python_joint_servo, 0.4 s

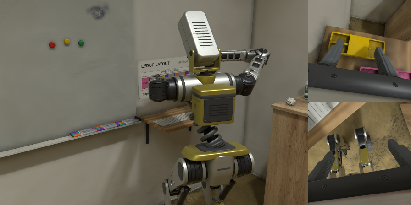R joints 119 47 -93 133 -63 90 -94, 280 -140 184, 0 0 -100, 0 -100 0, 110. L joints 83 -8 -93 45 103 -41 -24, 575 -198 65, 25 -66 -71, -94 -35 0, 64. Torso joints 244. Base. Camera -1252 564 608, 93 -23 -28, -24 -97 -1
right.servo_j([2.079, 0.820, -1.620, 2.325, -1.097, 1.570, -1.644])
right.gripper.move(0.110)
left.servo_j([1.456, -0.145, -1.625, 0.793, 1.806, -0.717, -0.418])
left.gripper.move(0.064)
torso.move(0.244)
base.move(0.000, 0.000, 0.000)

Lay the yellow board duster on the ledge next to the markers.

left.servo_j([1.399, -0.186, -1.630, 0.725, 1.782, -0.682, -0.435])
